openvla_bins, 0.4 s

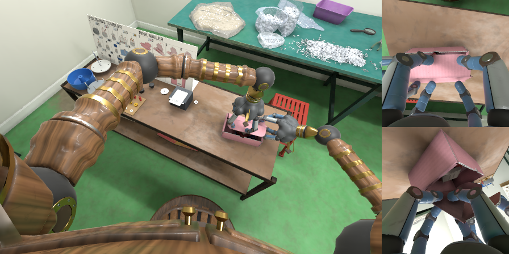R 374 -11 881, -60 -16 78, -62 -53 -58, 31, tips 0 -21 176, 20 0 175, -3 30 174, -26 1 176. L 254 -26 826, 1 51 86, -90 37 -21, 76, tips 0 48 179, 48 0 179, 0 -48 179, -48 0 179. Base. Camera 857, 0 -52 -85

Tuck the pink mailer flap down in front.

141 136 116 130 114 134 64 128 127 129 136 128 131 129 127 130 129 128 129 128 128 128 128 128 128 99 128 128 128 128 128 128 128 128 128 128 128 128 128 128 128
